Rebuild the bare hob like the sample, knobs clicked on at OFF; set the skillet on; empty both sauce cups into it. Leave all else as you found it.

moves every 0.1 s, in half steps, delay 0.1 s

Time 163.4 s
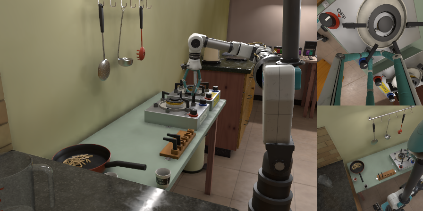C519 R548610631500600510490490599011t500490698i511506700m490506700e636552623

R501512497
R501526497
R501528497
hold
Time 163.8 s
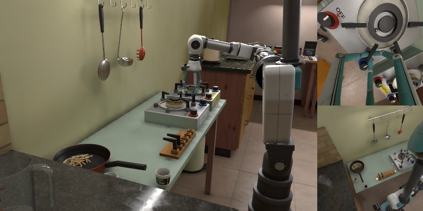C519 R548613631500600510490490599011t500490698i511506700m490506700e636553623

hold
hold
Rt500518493i499500499m501499499
R502496499t500506498i499500500m500499500
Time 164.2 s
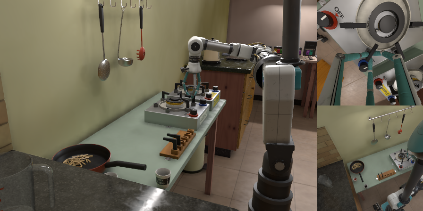C519 R548614631500600510490490599011t500490698i511506700m490507700e636553623

R501494497t500499500i500499500m500499500
R502488499t500496501i501497500m499497500
R501470497t500497500i502498499m499498499
R499448491t500498500m498500500
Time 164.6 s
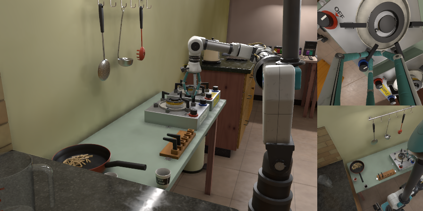C519 R548614631500600510490490599015t500487698i512508701m488508701e636553623

R490440459500504500500t500495500i506503499m494503499
R479448420497510499500t500491501i507504500m493503500
R469468386497516499500t500494501i504503500m495502499
R464484368496518501500
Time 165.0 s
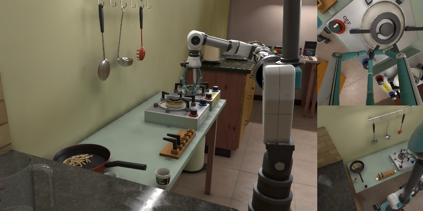C519 R546605624501600509494491599029t500479699i519511700m482511700e634552624

R463498362496518501500
R463504359494518499500e429488508
R463508359494518499500e420484505
R463510359494520499500e413482502
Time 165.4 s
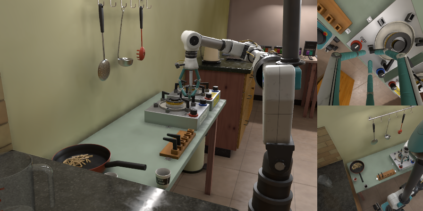C519 R540605602502600507504493600031t500479699i519511700m481511699e623550625

R463514359494520499500
R464514361496520501500
R463516362494518499500
R464518361496518501500
